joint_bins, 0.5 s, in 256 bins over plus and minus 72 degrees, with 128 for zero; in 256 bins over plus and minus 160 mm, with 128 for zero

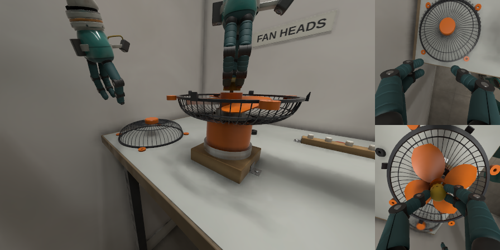R joints 121 39 -68 90 101 -99 -100, 476 5 183, 1 -1 -100, -100 2 -1, 24, tips 0 -22 145, 12 20 146, -12 20 147. L joints 92 94 -56 122 -93 85 -61, 485 318 147, 31 6 -95, -38 -90 -18, 53, tips 0 35 145, 12 -35 147, -12 -34 146. Torso joints 409. Base. Head 15 16. Camera 190 24 165, 93 25 -27, 26 -97 0

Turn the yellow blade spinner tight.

133 131 122 129 133 133 230 20 128 128 128 128 128 128 128 128 128 129 128 128 128 128 128 128 108 128 128 128 128 128 128 128 128 128 127 128 128 128 128 128
